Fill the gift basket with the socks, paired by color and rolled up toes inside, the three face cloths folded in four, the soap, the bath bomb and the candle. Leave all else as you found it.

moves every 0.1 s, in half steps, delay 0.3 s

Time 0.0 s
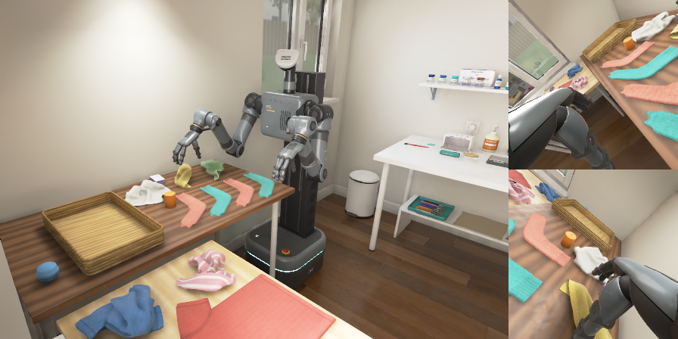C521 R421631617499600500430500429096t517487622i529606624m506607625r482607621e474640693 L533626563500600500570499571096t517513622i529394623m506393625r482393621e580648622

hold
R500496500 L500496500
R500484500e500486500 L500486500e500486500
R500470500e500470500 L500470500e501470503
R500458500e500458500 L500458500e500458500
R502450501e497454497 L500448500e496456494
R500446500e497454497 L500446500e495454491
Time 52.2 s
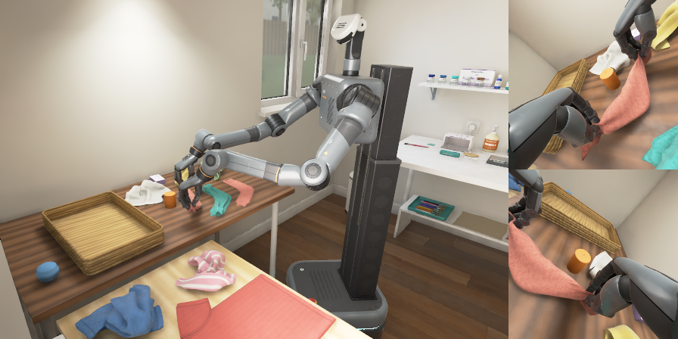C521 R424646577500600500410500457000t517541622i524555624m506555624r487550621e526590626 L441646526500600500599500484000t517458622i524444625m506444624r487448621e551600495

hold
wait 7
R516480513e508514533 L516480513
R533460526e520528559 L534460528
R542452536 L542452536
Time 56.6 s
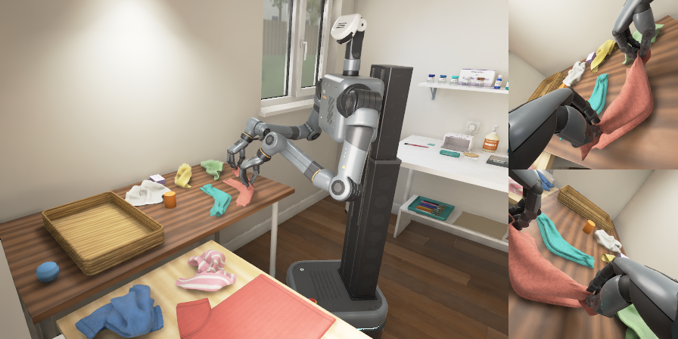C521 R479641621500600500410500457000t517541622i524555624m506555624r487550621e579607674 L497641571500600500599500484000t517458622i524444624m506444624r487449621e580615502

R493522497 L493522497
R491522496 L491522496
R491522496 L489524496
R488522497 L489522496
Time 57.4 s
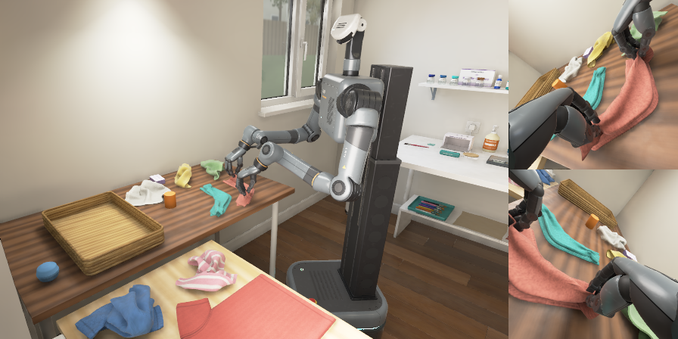C521 R476651620500600500410500457000t517541622i524555624m506555624r487550621e578608671 L493652570500600500599500484000t517458622i524444624m506444624r487449621e580615502

R492512499 L493512497
R494510500 L493510497
R494508498 L494508498
R496506499 L496506499
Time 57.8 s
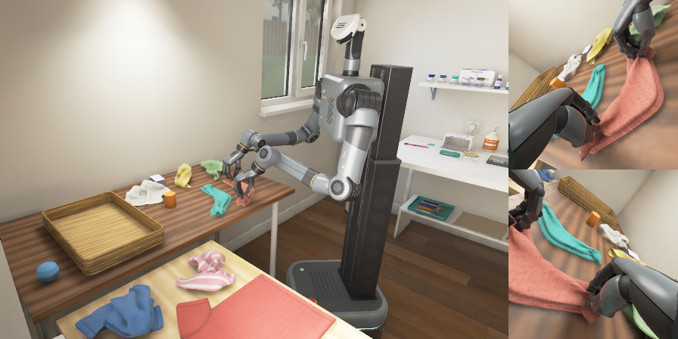C521 R474655619500600500410500457000t517541622i524555624m506555624r487550621e575609669 L491655570500600500599500484000t517458622i524444624m506444624r487449621e579615503

hold
hold
hold
Rt501512496i499491497m500497499 Lt502488496i499509497
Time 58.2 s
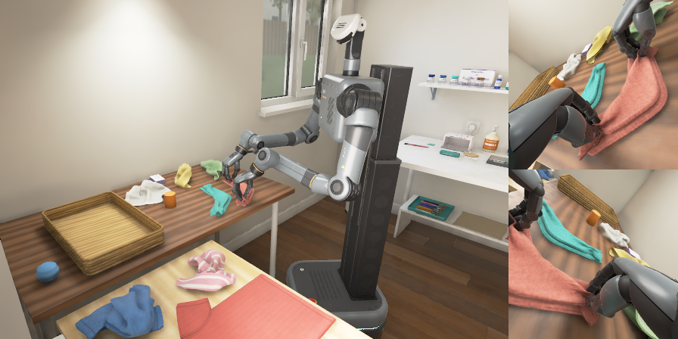C521 R473656619500600500410500457000t517541622i524555624m506555624r487550621e575609668 L490657569500600500599500484000t517458622i524444624m506444624r487449621e579615503

Rt501506498i500496498m500499500r500503500 Lt501495498i500505498m500501499r500497500
Rt500495501i500503500m500505501r499508500 Lt500505501i500498500m500496501r499492500
Rt500492501i501505500m500506501 Lt500509501i500495500m500495501
Rt500491501i501506500m500506500r499508500 Lt500510501m500495500r499493500
Rt500495501i500504500m500503500 Lt500506501m500498500
Ri500501500m500501500 Lt500502500
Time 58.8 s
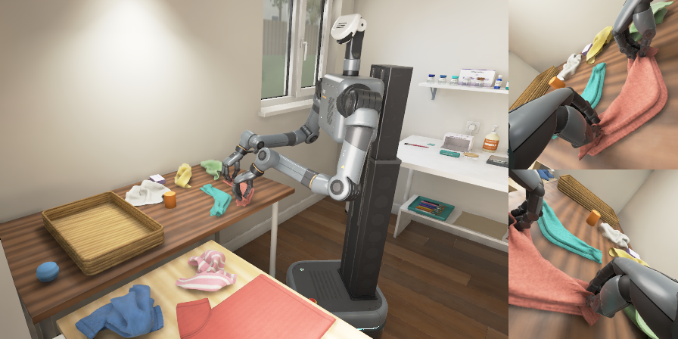C521 R473656619500600500410500457004t517537623i524557624m506558625r487556621e575609668 L490657569500600500599500484004t517462623i524442624m506441624r487443621e579615503

hold
Rt500498500i500502500m500503500r500503500 Lt500502500i500497500m500497500r500497500
Ri500503500
Rm500502500
hold
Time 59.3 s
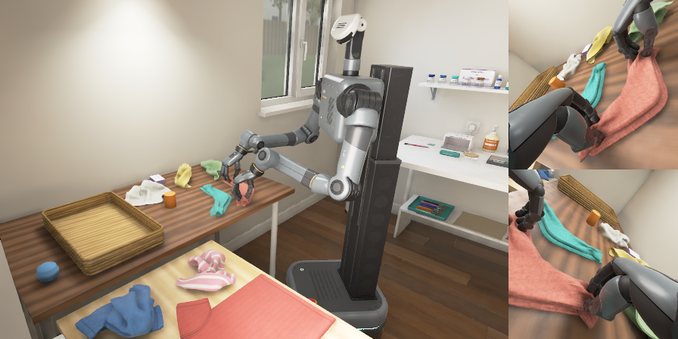C521 R473656619500600500410500457012t517532624i525561624m506561625r486561621e575609668 L490657569500600500599500484012t517468623i525439625m506439624r486439621e579615503

Rt500496500i500503500m500503500r500503500 Lt500503500i500497500m500497500r500497500
hold
Rt500497500 Lt500503500
hold
Rt500497500i500503500m500503500r500503500 Lt500504500i500497500m500497500r500497500
